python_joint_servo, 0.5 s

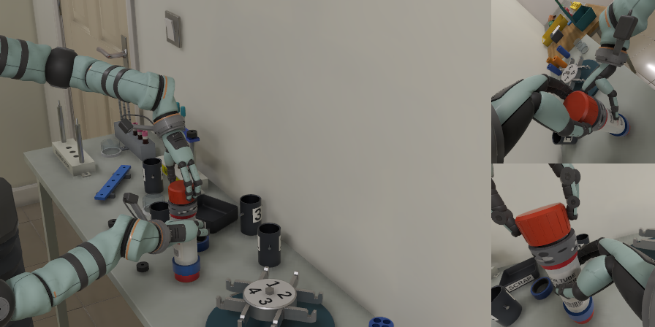R joints 8 12 -24 94 35 -34 67, 478 -38 936, 23 83 -50, 96 -27 0, 41, tips 13 13 104, 18 67 105, 4 67 105. L joints 64 29 -62 84 93 -65 5, 480 -30 1026, 0 1 -100, -30 96 1, 51, tips 12 -10 105, 18 -74 105, 3 -73 106. Torso joints 385. Base. Camera 131 -1403 1712, 31 86 -41, 94 -34 -2
right.servo_j([0.144, 0.212, -0.423, 1.646, 0.602, -0.598, 1.170])
right.gripper.move(0.041)
right.move_thumb(0.013, 0.013, 0.104)
right.move_index(0.018, 0.067, 0.105)
right.move_middle(0.004, 0.067, 0.105)
left.servo_j([1.120, 0.503, -1.089, 1.461, 1.627, -1.136, 0.096])
left.gripper.move(0.051)
left.move_thumb(0.012, -0.010, 0.105)
left.move_index(0.018, -0.074, 0.105)
left.move_middle(0.003, -0.073, 0.106)
torso.move(0.385)
base.move(0.000, 0.000, 0.000)

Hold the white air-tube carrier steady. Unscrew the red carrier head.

right.servo_j([0.146, 0.212, -0.425, 1.635, 0.601, -0.591, 1.166])
right.gripper.move(0.026)
right.move_thumb(0.014, 0.055, 0.087)
right.move_index(0.017, 0.038, 0.097)
right.move_middle(0.004, 0.051, 0.102)
left.servo_j([1.107, 0.385, -1.146, 1.651, 1.063, -1.712, 1.764])
left.gripper.move(0.031)
left.move_thumb(0.016, -0.052, 0.090)
left.move_index(0.017, -0.044, 0.100)
left.move_middle(0.003, -0.056, 0.103)
